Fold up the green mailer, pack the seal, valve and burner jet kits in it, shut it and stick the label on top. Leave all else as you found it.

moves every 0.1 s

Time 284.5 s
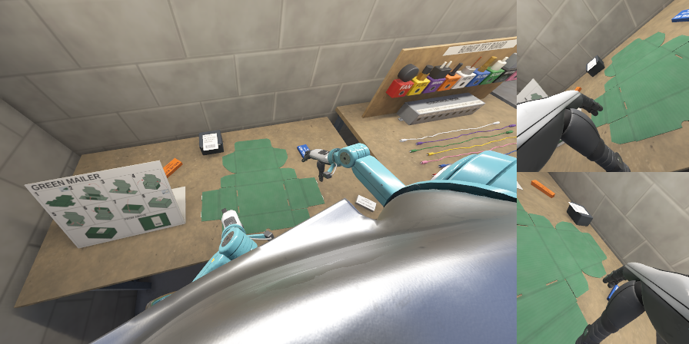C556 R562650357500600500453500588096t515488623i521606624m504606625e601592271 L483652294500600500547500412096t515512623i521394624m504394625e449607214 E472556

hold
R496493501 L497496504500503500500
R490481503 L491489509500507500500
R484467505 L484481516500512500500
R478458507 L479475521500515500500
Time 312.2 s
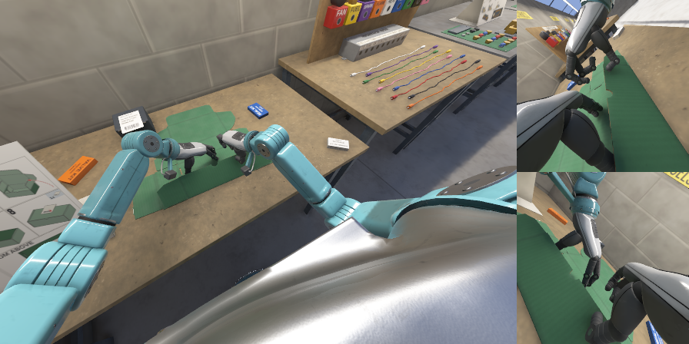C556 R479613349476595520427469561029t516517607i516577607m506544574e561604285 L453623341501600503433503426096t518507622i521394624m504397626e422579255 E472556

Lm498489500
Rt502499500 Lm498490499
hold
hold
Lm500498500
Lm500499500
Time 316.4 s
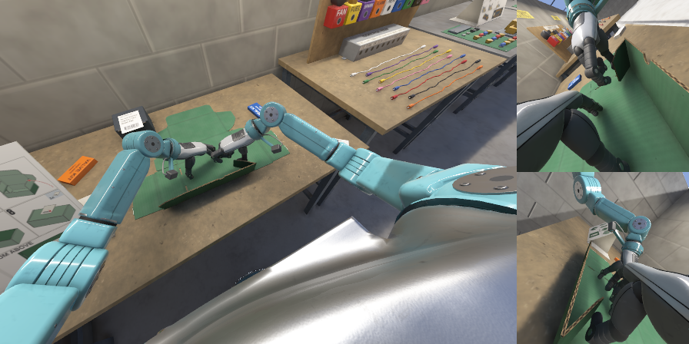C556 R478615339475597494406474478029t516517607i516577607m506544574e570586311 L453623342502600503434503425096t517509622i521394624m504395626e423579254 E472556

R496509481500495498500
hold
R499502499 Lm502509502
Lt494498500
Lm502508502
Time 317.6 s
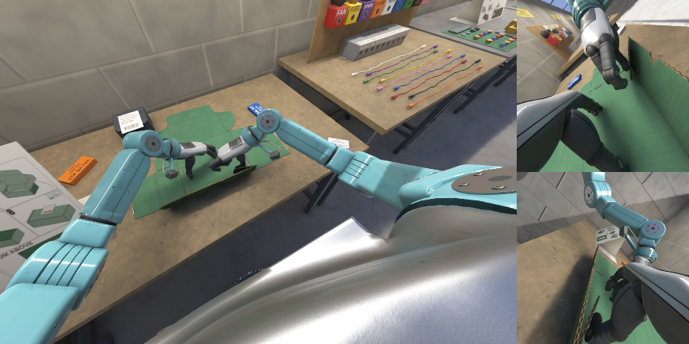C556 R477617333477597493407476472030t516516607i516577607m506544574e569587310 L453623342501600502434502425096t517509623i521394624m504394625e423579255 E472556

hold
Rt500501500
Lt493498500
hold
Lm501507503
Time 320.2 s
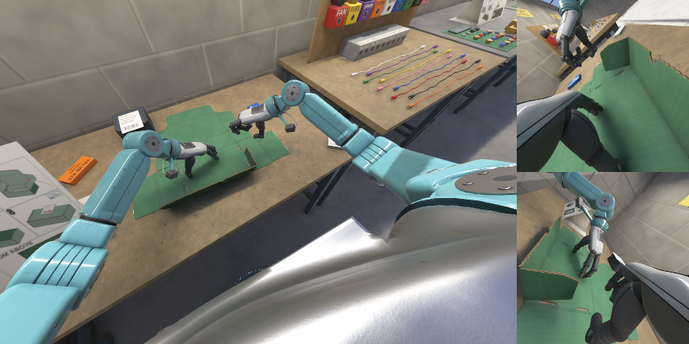C556 R492607366476597508403476505030t515516607i516577607m506544574e577580315 L453623342501600502434502425096t513508622i521394624m504394625e423579255 E472556

R497516548503514498500
R495521547501512498500 Lt498499500
R494524545500511498500
R494526540500509499500
R494526534500508499500 Lt499499500
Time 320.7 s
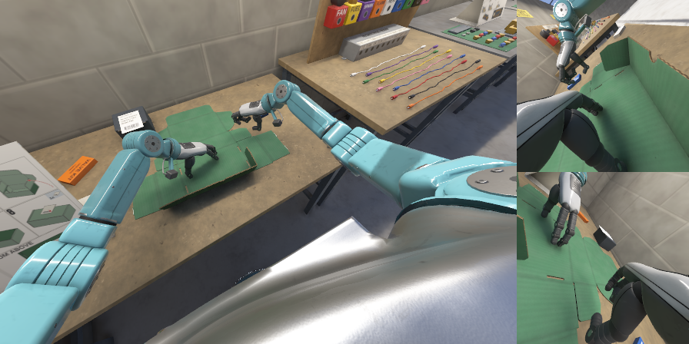C556 R491618388481597512405478524030t515516607i516577607m506544574e564577320 L453623342501600502434502425096t513508622i521394624m504393625e423579255 E472556

R495525523500505499500 Lt499499501
R496522511
R497518503501501500500 Lt500499501
R497512500
R497508499 Lt500499500
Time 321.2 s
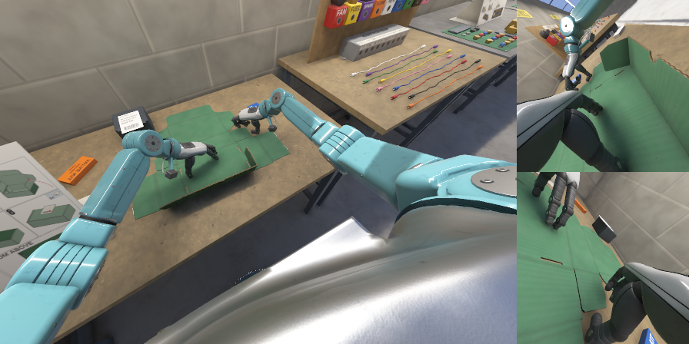C556 R489626392482597513406479527030t515516607i516577607m506544574e556577321 L453623342501600502433502425096t514508623i521394624m505394625e423579255 E472556

R496504499 Lt501499500
R494503498t501500500
R492503497
R493501497t502501500
R493498497 Lt502499500m500506502
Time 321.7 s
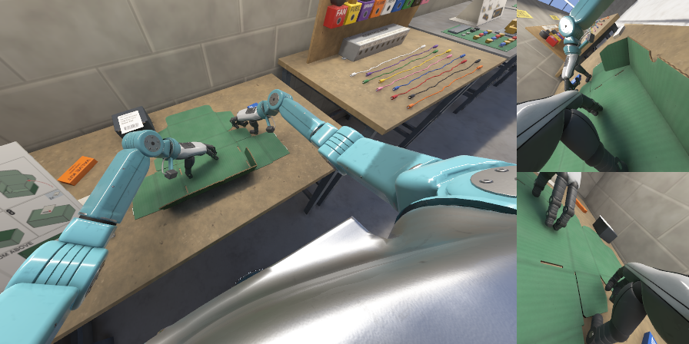C556 R487626391482597514406479527030t513515607i516577607m506544574e555577320 L453623342501600503433502426096t514508622i521394624m505394625e422579255 E472556

R493493498 Lm500505502
R492487498
R490483497t505502499 Lt502499501
R488481495t505502498
R484481493t506503498 Lt503499501
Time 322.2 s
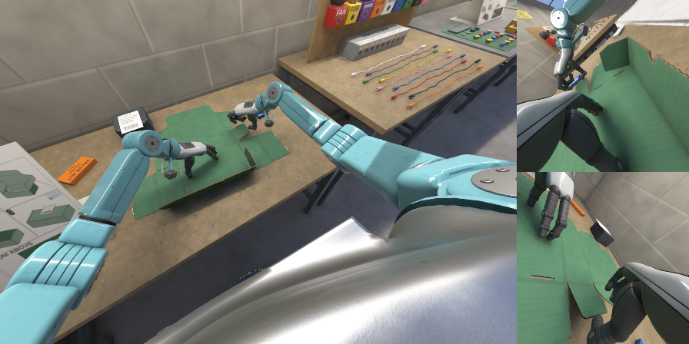C556 R486618390482597514406479527031t513515607i516577607m506544574e557576321 L453623342501600503433502426096t514509623i521394624m504394625e422579255 E472556

R481482491
R477485489t506502498
R475488488t506501499 Lm500503502
R472493486t506500499
R470498486 Lt503499500
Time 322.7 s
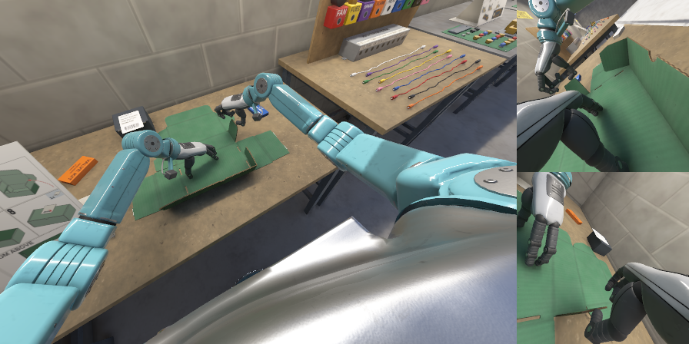C556 R476609385482597514406479527026t518519606i516577607m506544574e555575322 L453623342501600503433503426096t515509623i521394624m504395626e422579255 E472556

R471507485499497499500t503497500 Lm500503502
R472515485499494498500t501496501
R475522486499494498500
R475522488t499496501
R478522489t498497500 Lm500503501
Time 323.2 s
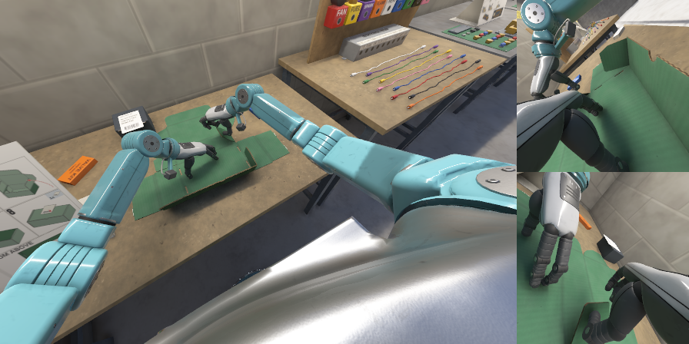C556 R463614378483598511404481521030t520516607i516577607m506544574e545576320 L453623342501600503433503426096t516509622i521394624m504394626e422579255 E472556

R481525491t498498500 Lm500502501
R488520495t498499500
R494510499t498500499
hold
hold
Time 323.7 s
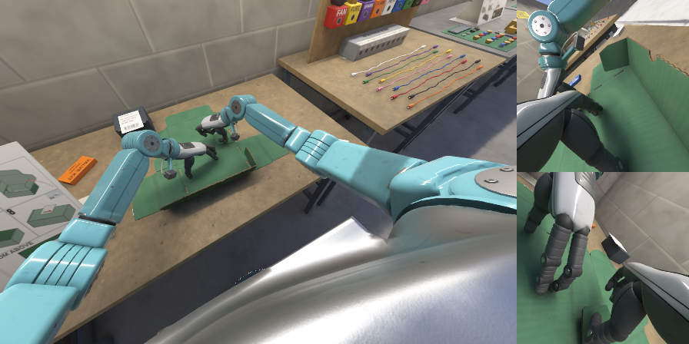C556 R458622375483598512404481521030t516515607i516577607m506544574e541577318 L453623342501600503433503426096t516509622i521394624m504394625e423579255 E472556

Rt499500499
hold
R500502502 Lm499501501
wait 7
Lm500500501
hold
hold
hold
Rt501500500
hold
hold
Lm499500502
hold
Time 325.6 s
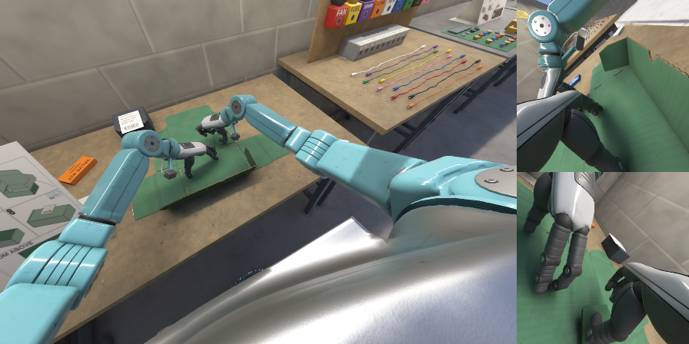C556 R458622375483598512404481521030t516516607i516577607m506544574e541577318 L453623342501600503433502426096t516509622i521394624m504394625e423579255 E472556

hold
hold
Lm499499501
hold
hold
Rt500499500
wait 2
R507489505500498500500 Lm499499500
R515477509499496501500t499500500
R524475514500497504500
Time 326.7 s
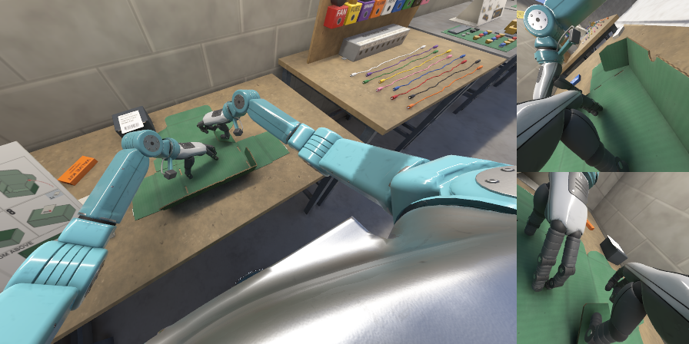C556 R460618376482598511404480519030t516516607i516577607m506544574e544576320 L453623342501600503433502426096t516508622i521394624m504394625e423579255 E472556

R528483515501498507500
R529492515501499510500
R528497514501499510500t501500500 Lm500499501
R531494508499499506500 Lt503500500
R536490501497499501500
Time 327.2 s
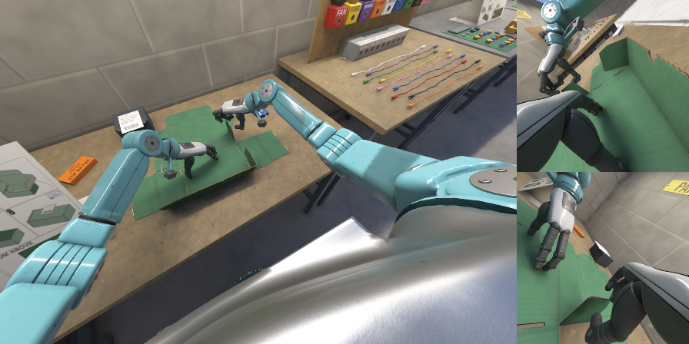C556 R476610382468594512407467516030t516516607i516577607m506544574e556578320 L453623341501600502433502426096t516508622i521394624m504394625e423579255 E472556

R543492497495499498500
R547497497495498497500
R549508500496498496500 Lt503500500
R547517502497498495500 Lm499498502
R546523503498498494500
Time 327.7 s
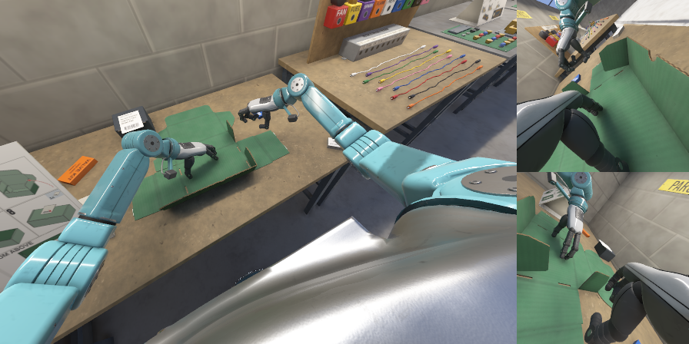C556 R500610381473596505405473515030t516516607i516577607m506544574e572578318 L453623342501600502433502426096t516509622i521394624m504394625e423579255 E472556

R545524503498497494500
R541525503499497495500
R534524503499498496500
R521524502
R508521502 Lm499498500
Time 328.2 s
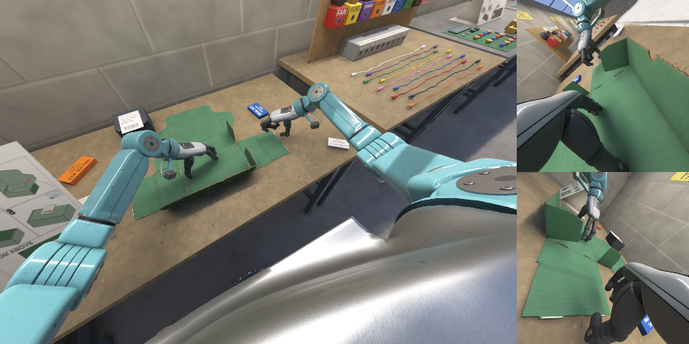C556 R520622381480598502403480512030t516516607i516577607m506544574e579578316 L453623342501600503433503426096t516508622i521394624m504394626e422579255 E472556

R499516501500500499500
R497511500
R496506500
R495504499
R493504498
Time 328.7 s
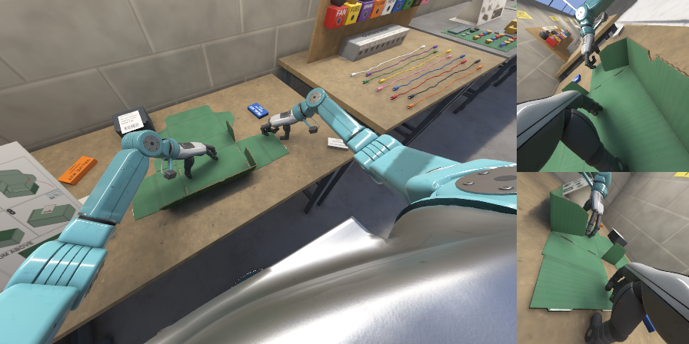C556 R519626381481598503403481512030t516516607i516577607m506544574e578579316 L453623342501600503433502426096t516508622i521394624m504394625e422579255 E472556

R492503497
R494500497t500501500
R495497499
R495492499
R494488499t502501499e505496502
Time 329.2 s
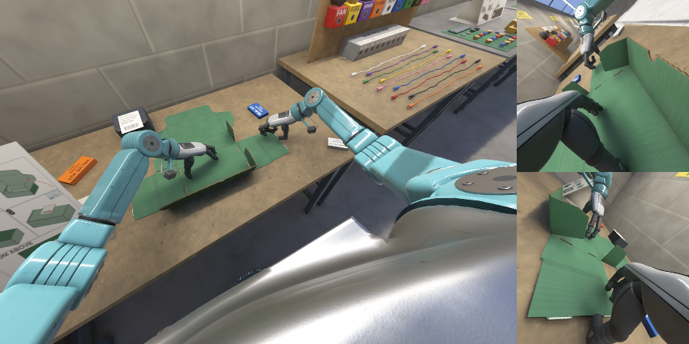C556 R517625380482598503402481512031t514515608i516577607m506544574e578579315 L453623341501600503433503426096t516509622i521394624m504394625e422579255 E472556

R493487499t503502499
R491485498
R489485496
R487485495t504503498 Lm499497501
R485486494
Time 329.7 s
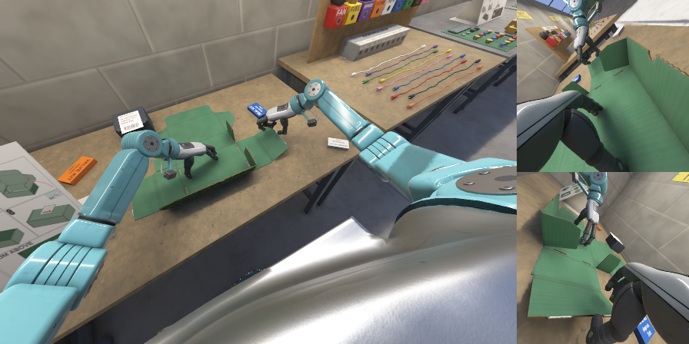C556 R515616379482598503402481512031t514515607i516577607m506544574e581577316 L453623341501600503433503426096t516509622i521394624m504394625e422579255 E472556

R482487493
R481490492
R482494493t504502499
R487499495t503501499
hold
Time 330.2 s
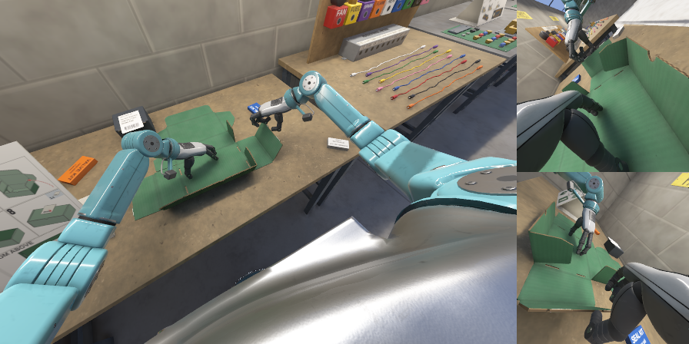C556 R509609376481598503402481512027t518518606i516577607m506544574e580576317 L453623342501600503433503426096t516508622i521394624m504394625e422579255 E472556

Rt501499500 Lm500497501
Rt500498500
hold
Rt500498500
Rt500498500
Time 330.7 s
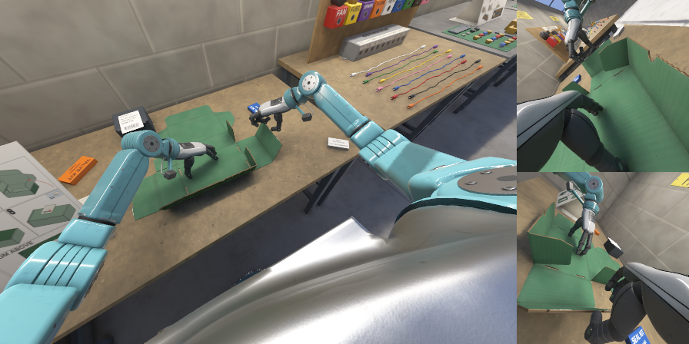C556 R509609376481598503403481512028t517518606i516577607m506544574e580576317 L453623342501600503433503426096t516508622i521394624m504394626e422579255 E472556

Rt500498500
Rt500498500
Lm499497500
hold
hold
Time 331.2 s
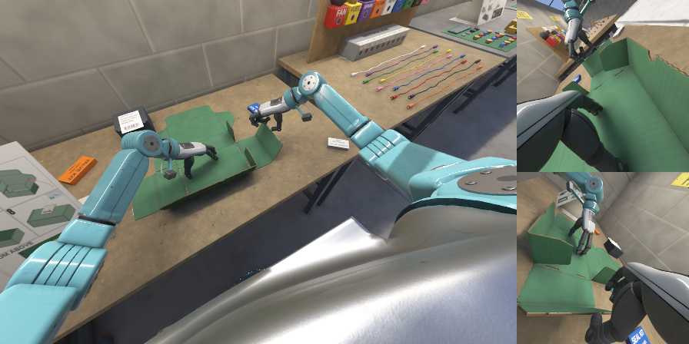C556 R509609376481598503403481512030t516516607i516577607m506544574e580576317 L453623342501600503433502426096t516508622i521394624m504393625e422579255 E472556

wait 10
Rt501500500
hold
Lm500498501
Rt502500500
R502504502500500502500
R511501507500500505500
R519506512500500508500
R525516515501501510500t499500500
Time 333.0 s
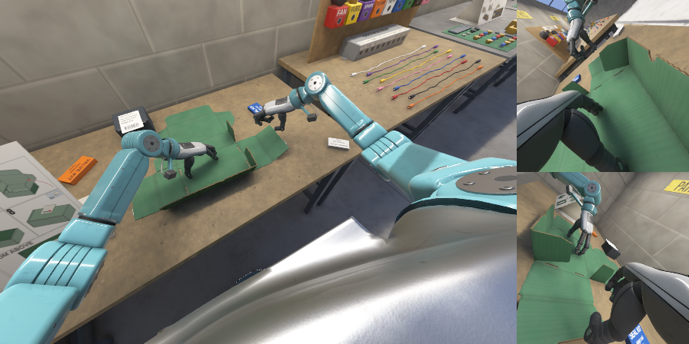C556 R513610378475597503404475512030t517516607i516577607m506544574e582577316 L453623341501600503433502426096t516508622i521394624m505393625e423579255 E472556

R523527513501501511500 Lm499498501
R516532509501500510500
R505528503501500508500
R496518499501500505500
R488510495
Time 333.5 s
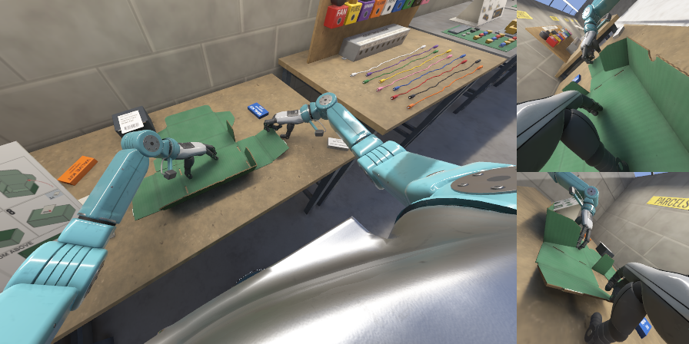C556 R519622381460592505409460511030t516516607i516577607m506544574e580582312 L453623341501600503433503426096t516508622i521394624m504394625e422579255 E472556

R482504492
R480493491500499500500
R483476492500497500500
R483465493500497500500
R481461492499498499500
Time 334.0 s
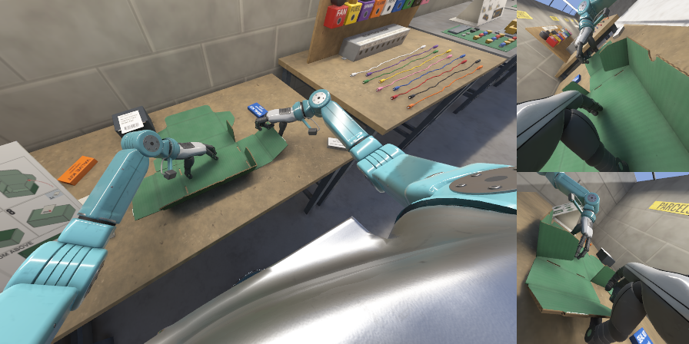C556 R510614376460591504409459509030t516516607i516577607m506544574e581582311 L453623341501600503433503426096t516509622i521394624m504394625e422579255 E472556

R475462489499499498500
R469463486500500497500t500501500 Lm499497500
R462467482e494493509
R457473479499500498500
R454482478499500498500t500501499
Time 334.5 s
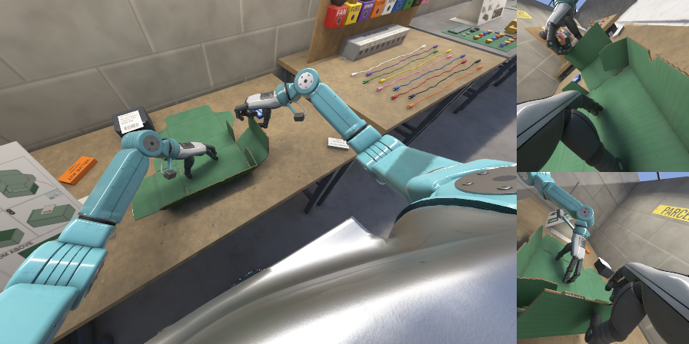C556 R493596367464593504407464508030t516516607i516577607m506544574e578579316 L453623341501600502433502426096t516509622i521394624m504394625e422579255 E472556

R452491477499500498500
R454501477 Lm498497501
R457509479
R468511485
R484507494
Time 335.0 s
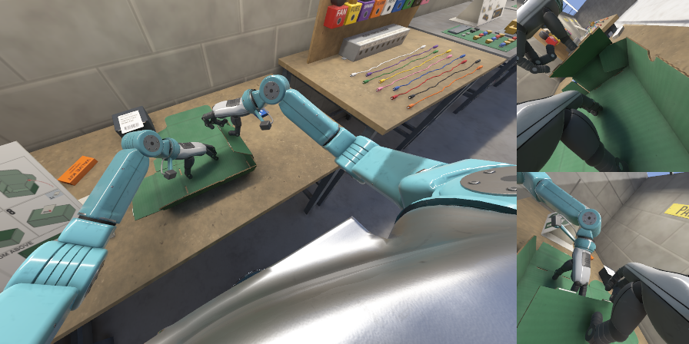C556 R472595356466594503407466509029t516517607i516577607m506544574e566581317 L453623341501600503433502426096t516508622i521394624m504394625e423579255 E472556

R496503500500500500500t500499500
hold
Lm499497501
hold
Rt500499500
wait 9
Lm500497501
Rt501499500
hold
hold
Lm499497500
Rt500499500
hold
hold
hold
hold
hold
hold
hold
Rt500501500
Rt500501500
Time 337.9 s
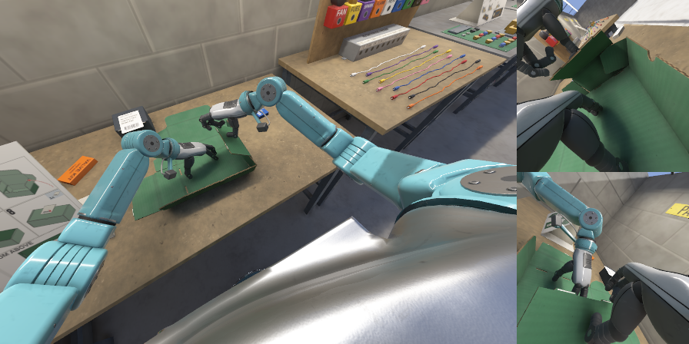C556 R471596355466594503407466508030t516516607i516577607m506544574e565581316 L453623341501600503433502426096t516508622i521394624m504393625e423579255 E472556

R506499505500500499500
R524492515500499497500
R541487524499498497500t500499500
R549489528
R548493527
